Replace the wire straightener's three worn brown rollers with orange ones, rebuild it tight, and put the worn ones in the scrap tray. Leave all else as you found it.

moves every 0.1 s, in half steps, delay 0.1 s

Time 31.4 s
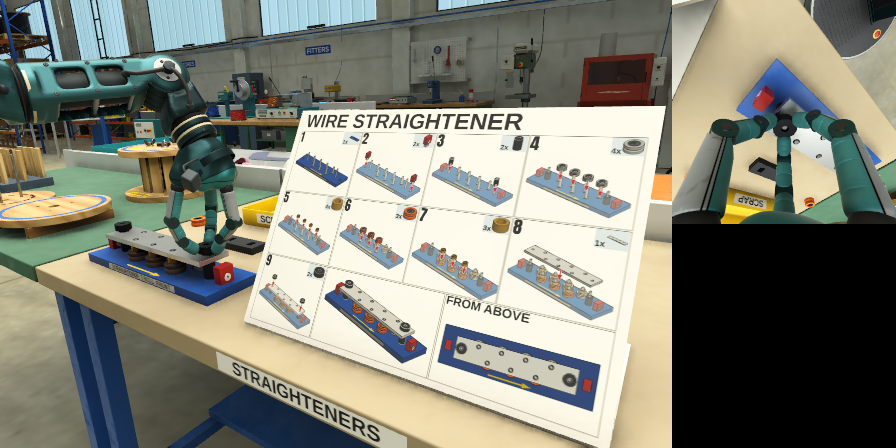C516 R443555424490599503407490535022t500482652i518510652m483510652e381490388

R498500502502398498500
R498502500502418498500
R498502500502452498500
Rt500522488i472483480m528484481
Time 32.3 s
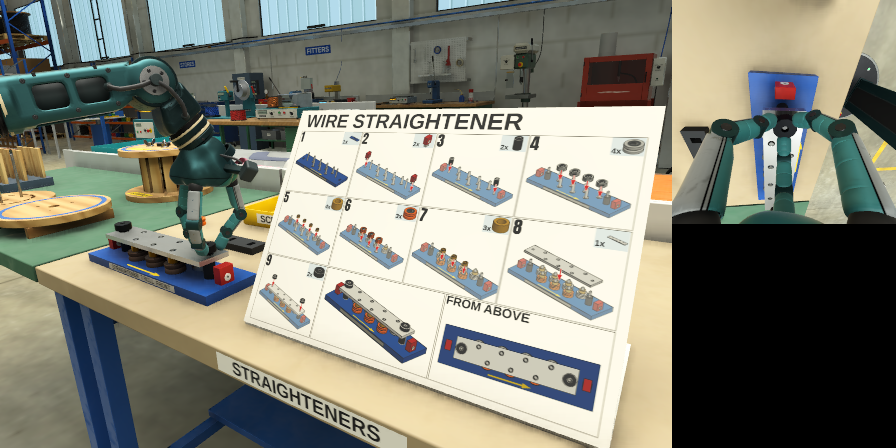C516 R443555424492600496410491458023t500482652i518510652m482510652e377494381

R498502498500558502500t500499500i501501500m499500500
R498502498500588500500t500499499i501501499m499501499
R498502498498608500500t500498499i502501499m498501499
R500500498498618500500t500495499i505503500m495503500
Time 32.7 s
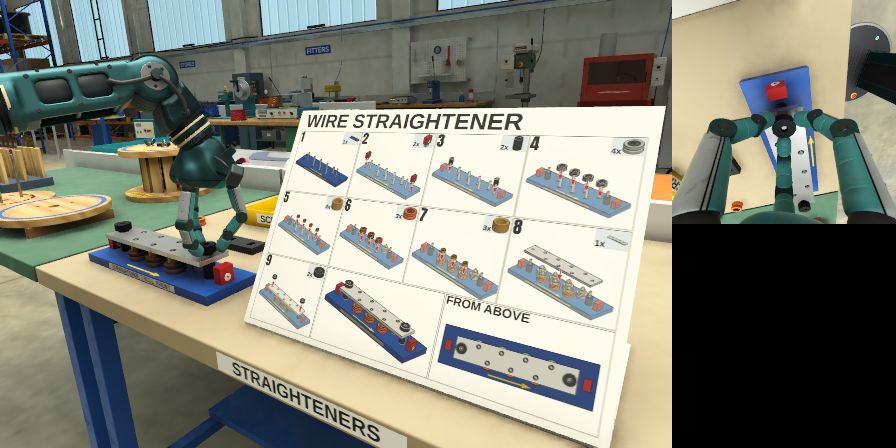C516 R443555424490599500401490493028t500478653i520511652m480511652e378493383

R502498500500620500500t500494499i504502500
R502498502500620500500t500496500m498501500
R500500502498620500500
R500498502498620500500
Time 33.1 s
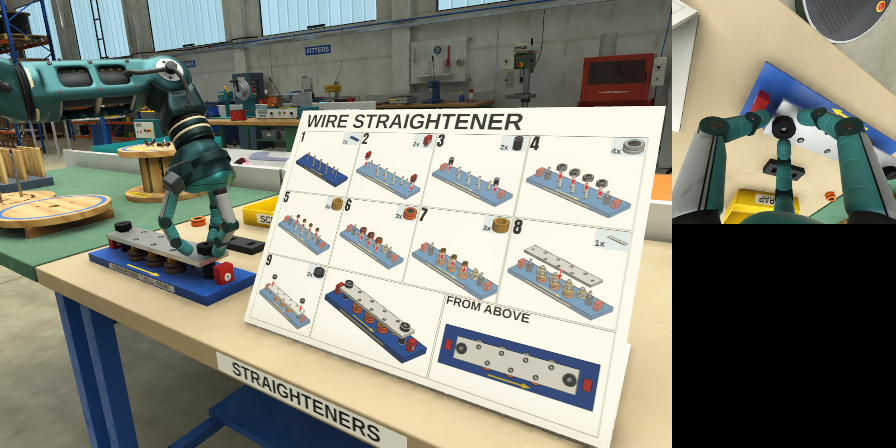C516 R442555424492599507428489569038t500472652i523514652m476514652e383488390

R500498500500618500500t500501501
R500498500500618500500
R500500500500618502500
R500498500500620502500
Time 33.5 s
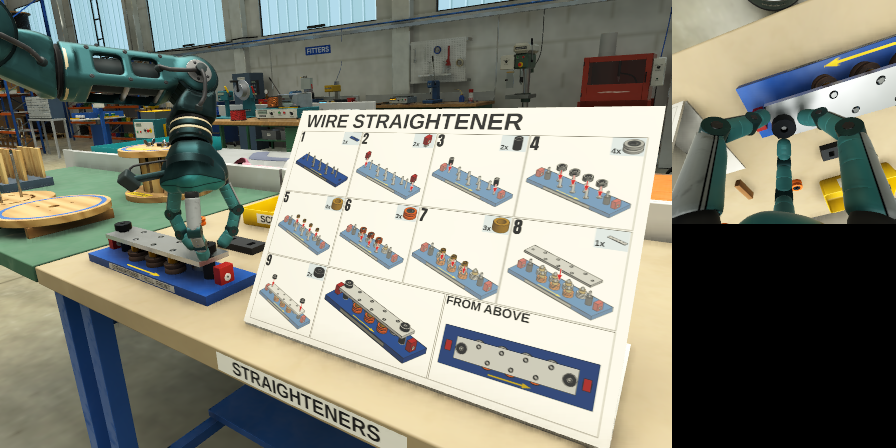C516 R442555424501599510503490599038t500473653i524514652m476514652e393478396

R500498498500620500500
R500498500500618500500
R498500500500618502500
R500498500500620502500
